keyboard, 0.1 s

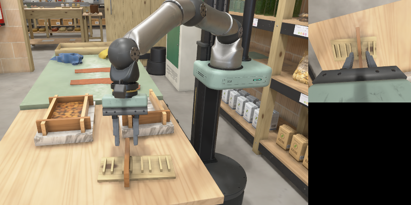R -70 356 591, 2 98 -19, -100 0 -8, 36. Camera 443, 0 39 92, 100 -1 0

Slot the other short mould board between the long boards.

-
